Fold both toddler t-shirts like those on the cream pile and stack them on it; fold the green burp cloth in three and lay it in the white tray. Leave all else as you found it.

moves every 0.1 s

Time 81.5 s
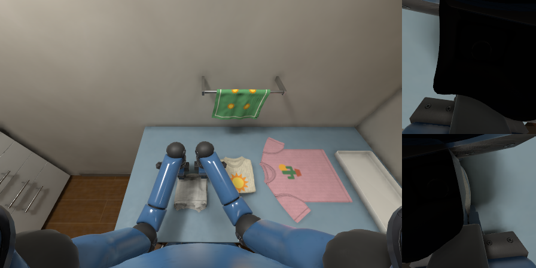C552 R503700337500600495502505600007e539655270 L474699336500600495497495400008e449657265 E500552

R500503499499500500500 L499503499
hold
R500502499
L499502499
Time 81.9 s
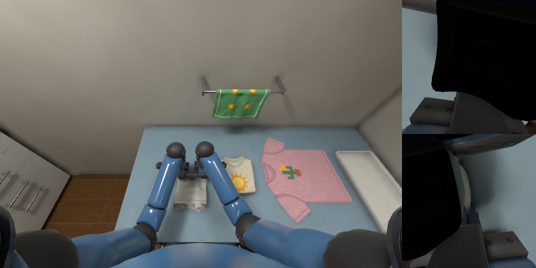C552 R503700337500600495503505600007e539655270 L473699336500600495497495400008e449657265 E500552

hold
L499503499
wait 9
R500499499501500500500 L499500500501500501500
R501496499502500500500 L499497500502500501500
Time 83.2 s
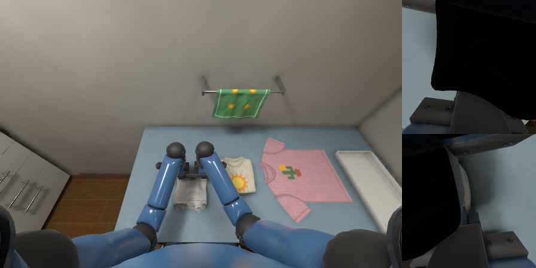C552 R503699337500600495503505600007e539655270 L473699336500600495497495400008e449657265 E500552

R501491500504500500500 L499492500504499500500
R500486500505500499500 L499486500505499500500
R500481501507500499500 L500481501506500500500
R500478502508500500500 L500478502508500500500
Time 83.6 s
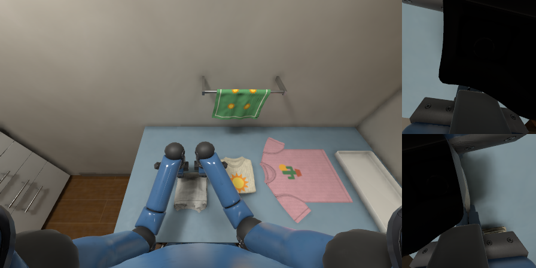C552 R503693337500600503503497600007e540655267 L473693336500600503498503400007e449657262 E500552

R501477502509500500500 L500477502509500500500
R501477502509500500500 L500476503510500500500
R500476503510500500500 L500476504511500500500
R500476504512500500500 L500477504511500500500
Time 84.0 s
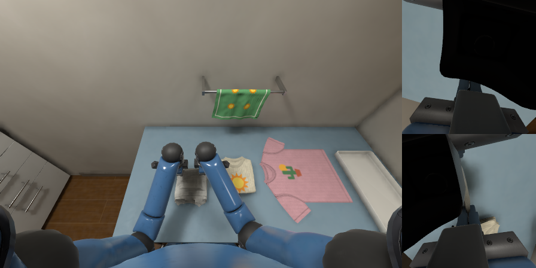C552 R503683338500599517503483598007e540656264 L473683338500598518498518402007e448658259 E500552

R500476506512500499500 L500477505512500500500
R500476506512500499500 L500476506512499500500
R500476506512500500500 L500476507512499500500
R500477507512500500500 L500477507512500500500
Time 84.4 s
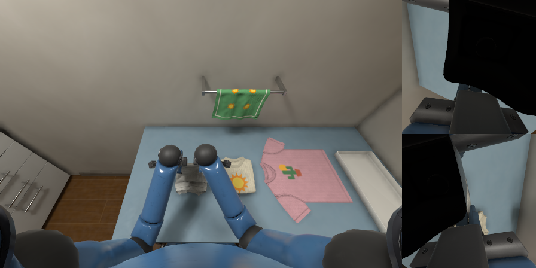C552 R503672340501594535503465594007e541657262 L473672340501594535499535406007e447658256 E500552

R500477507511500500500 L500477506511500500500
R500477507510500500500 L500477506509500500500
R500477507508500500500 L500477508508500500500
R500477508507500500500 L500477509507500500500
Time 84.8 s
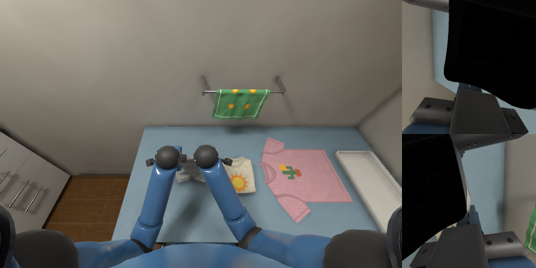C552 R503662343501587548503452587007e540657262 L473662343501587548498548413007e447658256 E500552

R501478510507500499500 L500478509507500500500
R500478510507500499500 L500478510507500500500
R500477511507500500500 L500477511507500500500
R500478511507500500500 L500478511507500500500
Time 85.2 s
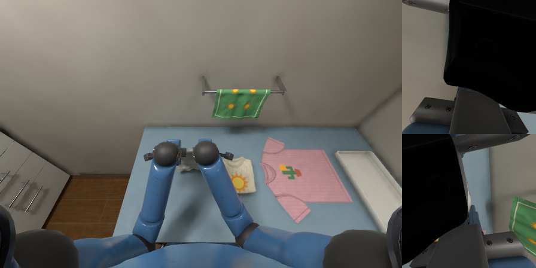C552 R503652348502582557502443582007e537656265 L474652347501582557498557418007e449658260 E500552

R501481510507500500500 L500481511507500500500
R500484509506500500500 L500485509505500500500
R500489507504500500500 L500489506504500500500
R500493504502500500500 L500492504
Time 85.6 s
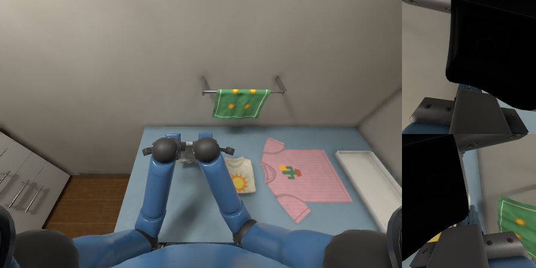C552 R503645352502577564502436577007e536655267 L474645351501577563498563423007e450657263 E500552

L500496502
R500499501 L500499500501500500500
hold
hold
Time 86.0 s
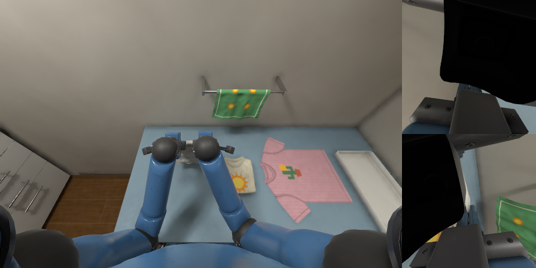C552 R503644353502577564502436577007e535655268 L474644352502577564498564423007e451657263 E500552

hold
hold
hold
hold
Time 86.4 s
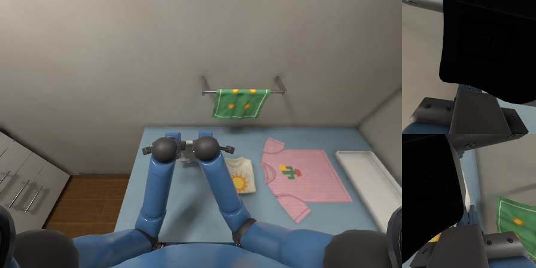C552 R503644353502577564502436577007e535655268 L474644352502577564498564423007e451657263 E500552

hold
hold
hold
hold
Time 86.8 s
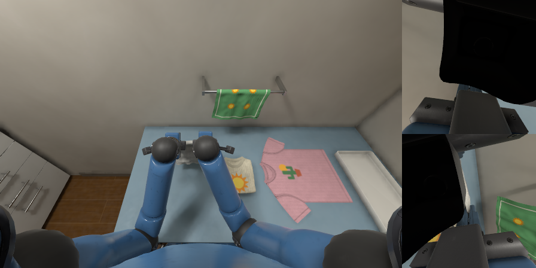C552 R503644353502577564502436577007e535655268 L474644352502577564498564423007e451657263 E500552

hold
hold
hold
hold
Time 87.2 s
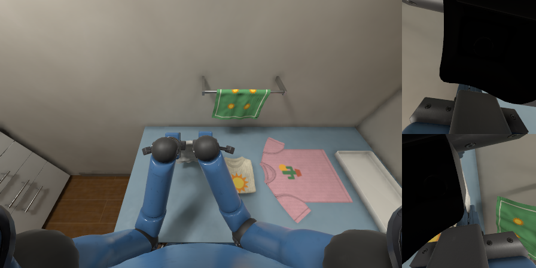C552 R503644352502577564502436577007e535655268 L474644352502577564498564423007e451657263 E500552

hold
hold
hold
hold
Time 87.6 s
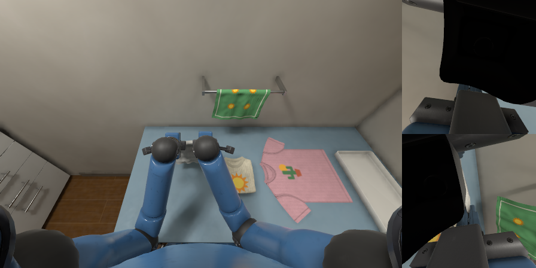C552 R503644352502577564502436577007e535655268 L474644352502577564498564423007e451657263 E500552

hold
hold
hold
hold
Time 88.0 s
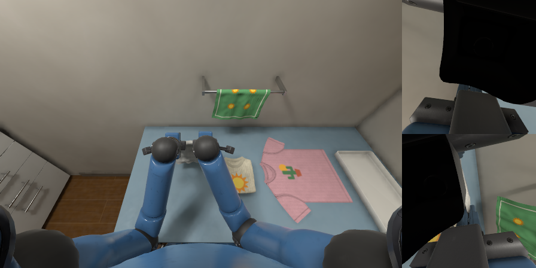C552 R503644352502577564502436577007e535655268 L474644352502577564498564423007e451657263 E500552

hold
hold
hold
hold
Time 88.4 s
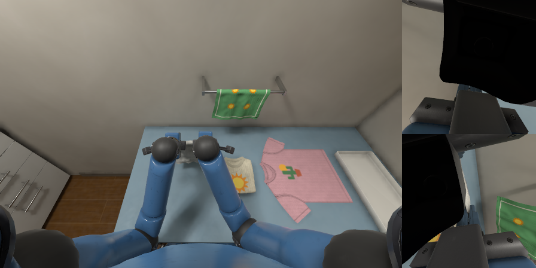C552 R503644352502577564502436577007e535655268 L474644352502577564498564423007e451657263 E500552

hold
hold
hold
hold
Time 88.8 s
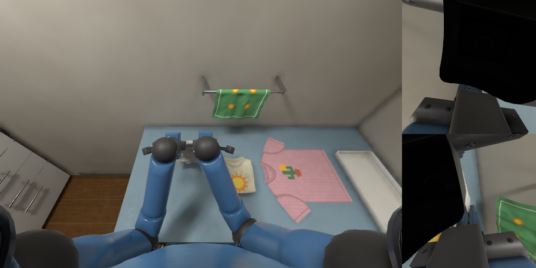C552 R503644353502577564502436577007e535655268 L474644352502577564498564423007e451657263 E500552

hold
hold
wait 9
B500495500
B500484500
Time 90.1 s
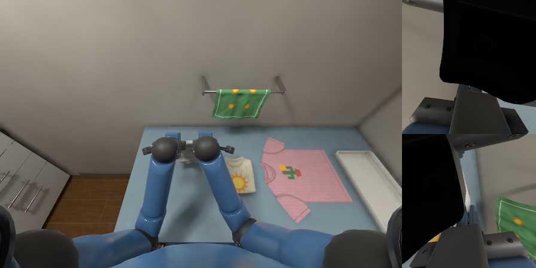C552 R504644352502577564502436577007e536655268 L474644352502577564499564423007e451657263 E500552

L501499500 B500470500
B500459499
B500452499
L505499500 B500451499
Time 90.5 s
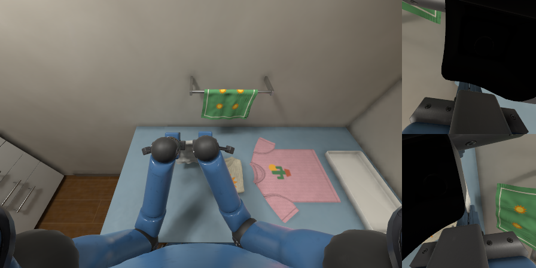C552 R503644352502577564502436577007e536655268 L474644352502577564498564423007e451657264 E500552

B500455499
B500463499
B500476500
B500490500
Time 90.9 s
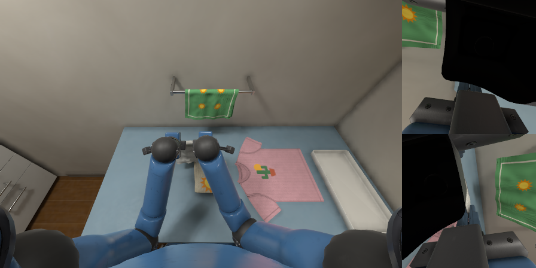C552 R503644353501577564502436577007e534655268 L473644352501577564498564423007e449657264 E500552

hold
hold
hold
hold
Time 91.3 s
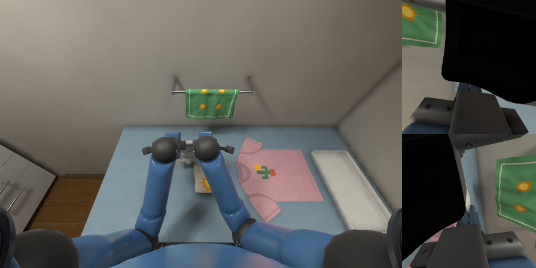C552 R504644352502577564502436577007e537655268 L474644352502577564499564423007e452657264 E500552

hold
hold
hold
hold
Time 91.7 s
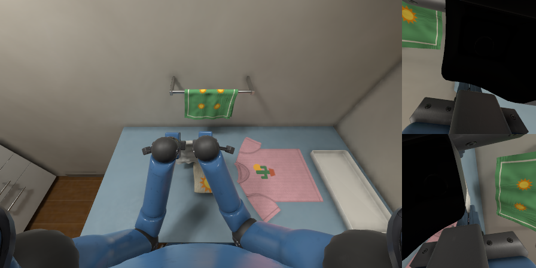C552 R503644353502577564502436577007e535655268 L473644352501577564498564423007e450657264 E500552

hold
hold
hold
hold
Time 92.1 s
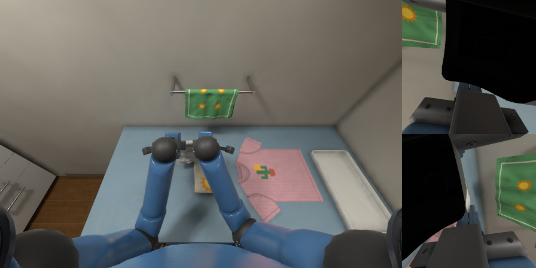C552 R503644352502577564502436577007e536655268 L474644352502577564498564423007e451657264 E500552

hold
hold
hold
hold
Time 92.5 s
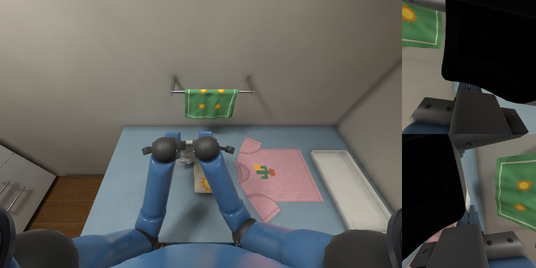C552 R503644352502577564502436577007e536655268 L474644352502577564498564423007e451657264 E500552

hold
hold
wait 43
R502499501 L502499501
R504499502 L504499502
